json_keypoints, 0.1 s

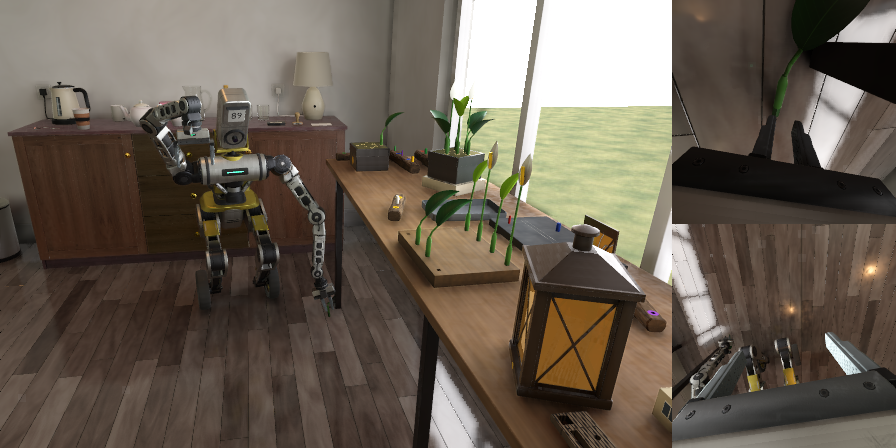R 429 -184 903, 0 0 -100, 0 -100 0, 110. L 212 418 51, 18 26 -95, 27 91 30, 23. Base. Camera 2218 -277 1315, -88 32 -35, 34 94 1
{"right": {"points": [429.1, -183.8, 1023.3, 429.4, -118.7, 903.3, 429.1, -248.7, 903.3]}, "left": {"points": [190.1, 386.6, 165.2, 217.6, 437.7, 58.0, 206.1, 398.2, 44.9]}, "base": [0.0, 0.0, 0.000]}

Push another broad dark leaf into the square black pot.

{"left": {"points": [166.4, 381.7, 153.2, 197.0, 436.4, 48.7, 185.0, 397.7, 33.8]}}
